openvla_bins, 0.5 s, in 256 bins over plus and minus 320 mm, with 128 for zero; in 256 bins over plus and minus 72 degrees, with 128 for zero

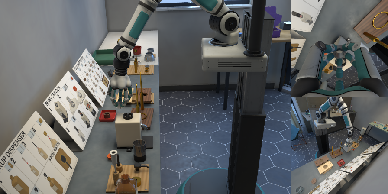R -127 27 1502, -8 91 40, 95 19 -25, 31, tips 0 -24 146, 23 -8 146, 14 19 146, -14 19 146, -22 -8 146. Base. Camera 864, -4 -90 -43

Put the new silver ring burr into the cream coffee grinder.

143 139 110 131 121 115 26 128 128 128 128 128 128 128 128 128 128 128 128 128 128 128 128 128 128
